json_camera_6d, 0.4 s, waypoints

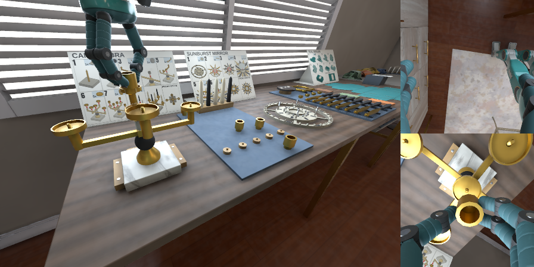R -143 -112 291, 0 87 50, -36 47 -81, 22, tips 0 -19 144, 12 22 146, -12 18 146. L -452 25 -283, 0 87 50, 83 -28 48, 126, tips 0 75 145, 12 -74 147, -12 -74 147. Base. Head -34 30. Camera 277, 0 -87 -50
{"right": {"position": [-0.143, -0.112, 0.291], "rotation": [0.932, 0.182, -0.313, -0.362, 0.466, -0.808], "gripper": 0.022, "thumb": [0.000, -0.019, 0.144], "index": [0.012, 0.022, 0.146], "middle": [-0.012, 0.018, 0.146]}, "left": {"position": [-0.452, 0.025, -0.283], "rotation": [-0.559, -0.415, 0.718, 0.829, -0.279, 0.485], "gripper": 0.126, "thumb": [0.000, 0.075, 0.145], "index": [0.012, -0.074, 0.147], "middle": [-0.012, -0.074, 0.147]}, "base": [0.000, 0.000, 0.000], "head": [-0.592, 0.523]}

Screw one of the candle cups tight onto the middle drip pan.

{"right": {"position": [-0.139, -0.105, 0.297], "rotation": [0.932, 0.161, -0.324, -0.362, 0.453, -0.815], "gripper": 0.007, "thumb": [0.000, 0.000, 0.136], "index": [0.012, 0.003, 0.139], "middle": [-0.012, 0.005, 0.141]}, "left": {"position": [-0.452, 0.025, -0.283], "rotation": [-0.559, -0.415, 0.718, 0.829, -0.279, 0.485], "gripper": 0.126, "thumb": [0.000, 0.075, 0.145], "index": [0.012, -0.074, 0.147], "middle": [-0.012, -0.074, 0.147]}, "base": [0.000, 0.000, 0.000], "head": [-0.592, 0.523]}
